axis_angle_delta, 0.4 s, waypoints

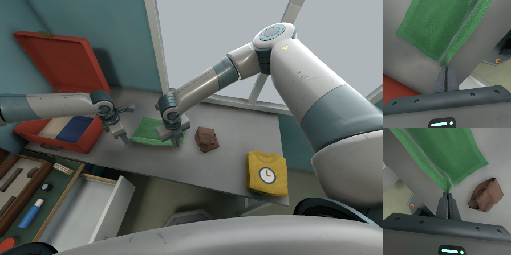R 483 13 295, 0 0 -100, 42 -91 0, 4. L 549 251 278, -1 0 -100, -91 -41 1, 4. Base. Head -8 55. Camera 127 -8 940, 56 -8 -82, -14 -99 0

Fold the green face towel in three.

right position: 8.7 -3.4 4.3; rotation: -0.88 0.07 -0.46 0.3; gripper: 0.3
left position: 9.0 -3.3 5.4; rotation: 0.99 -0.11 -0.05 0.2; gripper: 0.3
base: 0.0 0.0 0.0
head: -0.2 -0.1
